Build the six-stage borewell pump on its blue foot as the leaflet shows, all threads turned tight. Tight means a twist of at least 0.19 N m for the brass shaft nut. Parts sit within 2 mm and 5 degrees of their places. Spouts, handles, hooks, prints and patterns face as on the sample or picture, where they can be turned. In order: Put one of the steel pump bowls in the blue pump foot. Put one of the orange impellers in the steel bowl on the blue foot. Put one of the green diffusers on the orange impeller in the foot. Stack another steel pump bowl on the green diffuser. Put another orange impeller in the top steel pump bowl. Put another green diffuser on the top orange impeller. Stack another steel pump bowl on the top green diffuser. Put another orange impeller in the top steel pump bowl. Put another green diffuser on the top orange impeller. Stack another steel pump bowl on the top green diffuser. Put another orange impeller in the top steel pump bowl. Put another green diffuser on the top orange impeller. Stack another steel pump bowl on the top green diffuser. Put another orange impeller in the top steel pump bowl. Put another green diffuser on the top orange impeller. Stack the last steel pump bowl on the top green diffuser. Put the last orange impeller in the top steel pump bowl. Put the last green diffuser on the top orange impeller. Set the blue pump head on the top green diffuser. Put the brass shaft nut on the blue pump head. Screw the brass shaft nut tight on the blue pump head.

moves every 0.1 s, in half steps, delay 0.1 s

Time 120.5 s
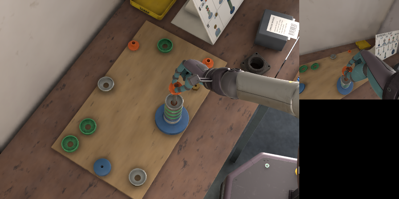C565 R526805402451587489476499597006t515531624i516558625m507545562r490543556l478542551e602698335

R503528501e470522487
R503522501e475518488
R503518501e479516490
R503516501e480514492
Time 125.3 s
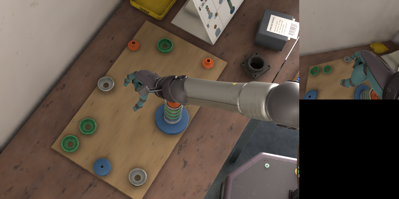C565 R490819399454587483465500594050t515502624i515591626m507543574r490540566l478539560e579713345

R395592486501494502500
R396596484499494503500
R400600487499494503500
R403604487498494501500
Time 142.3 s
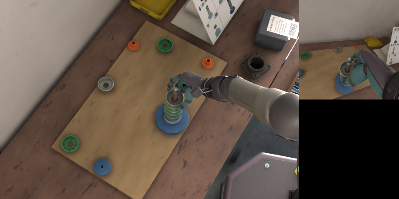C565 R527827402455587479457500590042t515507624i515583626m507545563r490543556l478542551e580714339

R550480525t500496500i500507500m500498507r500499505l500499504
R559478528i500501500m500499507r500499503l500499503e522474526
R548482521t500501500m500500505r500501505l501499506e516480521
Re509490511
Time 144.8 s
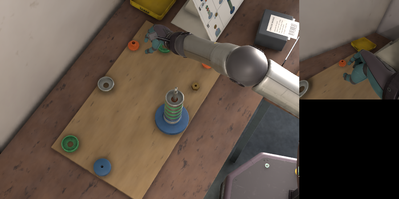C565 R502848465450587497495501600019t515523624i516570625m507544574r490540566l479539560e565741383

R440560568501516502500
R460558545503512501500
R478546524
R489530509
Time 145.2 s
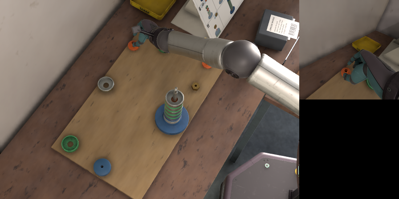C565 R493858476450587502504500600019t515523624i516570625m507544574r490540566l479539560e566756397

R497516502
R502506499500500500500
hold
hold
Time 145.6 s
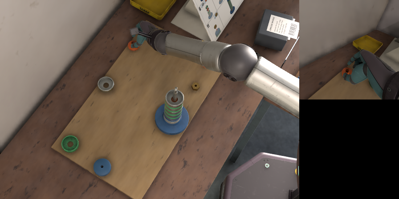C565 R492861477450587503505500600019t515523624i516570625m507544574r490540566l479539560e565762397

R502498499
R502500499t500504500i499496500
R502508499
R502518499t500504500i500496500
R502522499t500503500i501495500
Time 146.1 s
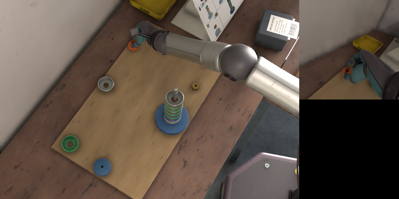C565 R492862477450587502505500600014t515526624i515567625m507544574r490540566l479539560e565762398

R502522499t500503500
R502514499t500503500i500495500
Rt500503500i500495500
Rt500503500i500495500
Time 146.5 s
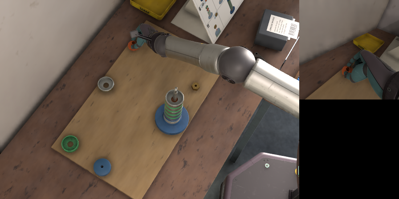C565 R492865477450587502505500600008t515530624i516562625m507544574r490540566l479539560e565765398

Rt500503500i501495500
Ri501497499r500500499
Rt500507498i501493497m500500497r500500497l500500498
R502500499t500511497i501490496l501500497
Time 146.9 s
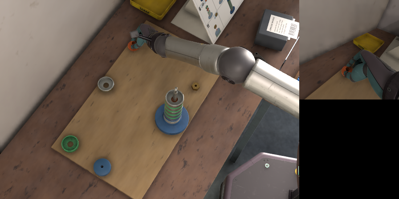C565 R492865477450587502505500600006t515530625i516559626m507544574r490540566l479539560e565766397

Rt501511497m500500497r500500497
Rt501511497i502489497m500500497r500500497l501501497
Rm500500497r500500497
Rm500500497r500500497l500500498
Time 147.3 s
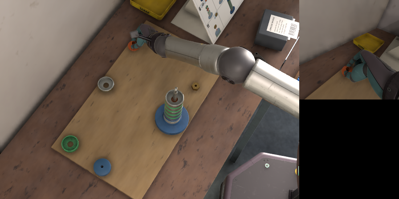C565 R492865477450587502505500600005t515531624i516558625m507544570r490540562l479540556e565766397

Rm500500497r500500497l500500498
hold
Rm500500497r500501497l500501498
R502500496
Rm500500497l500501498
hold
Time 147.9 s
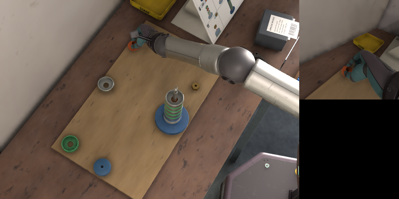C565 R492865477450587502505500600005t515531624i516558626m507544565r490541558l479541553e565766397

Rm500501498r500501499l500501499
hold
hold
R501484497r499502499e506486506
R503464493
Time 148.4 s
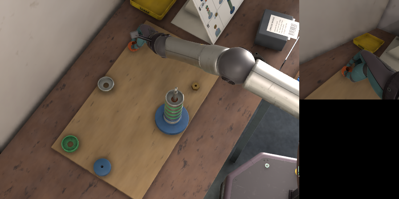C565 R492865477450587502505500600006t515531624i516558626m507545563r490542556l478542551e565766397

R509430485500498500500
R515402468500496500500
R525390447500494500500
R535392426500492500500
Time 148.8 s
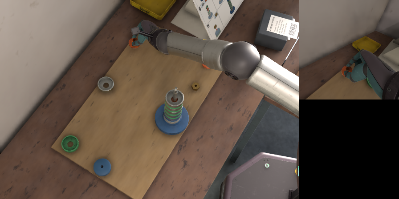C565 R493854474450587502503500600006t515531624i516558626m507545563r490543556l478542551e565756395

R544398411500490500500
R548404402498488501500
R550410398498488501500
R552414397500488500500
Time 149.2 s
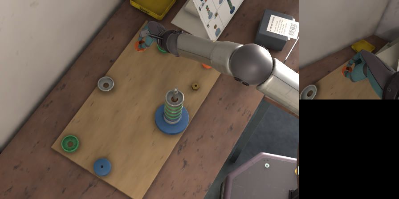C565 R500837459450587499498500600006t515531624i516558626m507545563r490543556l478542551e567736381

R552416394500488500500
R552416394500488500500
R552416394499488498500t502511497
R552416394499488498500
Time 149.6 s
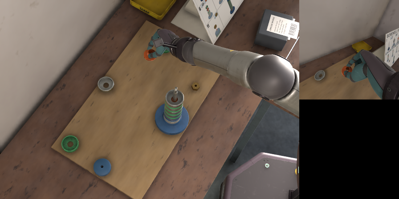C565 R508823441450586496491499600006t515531624i516558626m507545563r490543556l478542551e573720365

R552418394499488498500
R551420392500488500500
R553422391500488500500
R553426391500488500500
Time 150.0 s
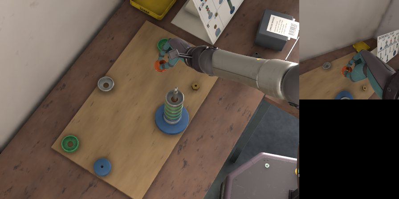C565 R517809423451587493484500599006t516531624i516558626m507545563r490543556l478542551e586706352

R551442399499490498500
R544462411497492499500
R534484432
R522498454500496500500
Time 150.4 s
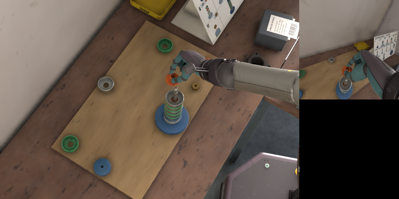C565 R525800407451587489479500598006t516531624i516558626m507545563r490543556l478542551e603697342

R512504475
hold
R503500498
hold
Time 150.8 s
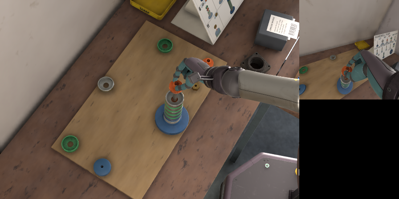C565 R526800402451587489478500598006t516531624i516558626m507545563r490543556l478542551e606696336

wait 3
R502498503
hold
hold
R504498502
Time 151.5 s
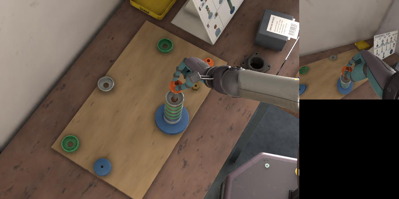C565 R527800402451587489478500598006t516531624i516558626m507545563r490543556l478542551e606696337

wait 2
R504504502
R504510502
R504524502
R503534501
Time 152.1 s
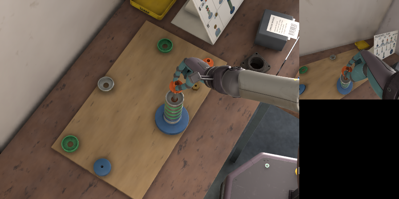C565 R527801402451587489478500597006t516531624i516558626m507545563r490543556l478542551e605697336

R503538501
R503534501
R504528502
R504522502
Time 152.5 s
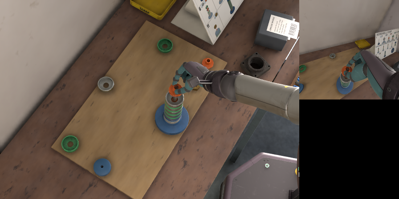C565 R527807402451587489478500597006t516531624i516558626m507545563r490543556l478542551e599701333

R504518502
R503516501
hold
R503506501500498500500
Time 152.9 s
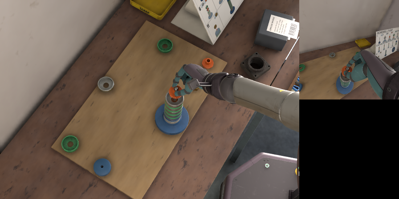C565 R527811402451587489478500598006t516531624i516558626m507545563r490543556l478542551e595704331

hold
hold
hold
R501512502
R501528502
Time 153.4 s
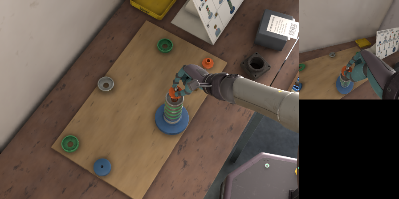C565 R527811402452587489477500597006t516531624i516558626m507545563r490543556l478542551e594704331

R501544502
R503552501
R504546502
R504534502
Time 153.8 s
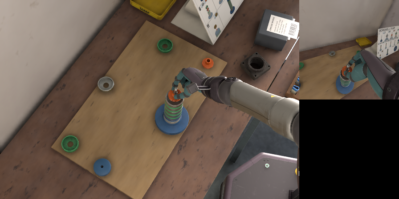C565 R527817402452587489477500597006t516531624i516558626m507545563r490543556l478542551e588709329

R503520501e478524488
R503512501e486518490
R503508501
hold
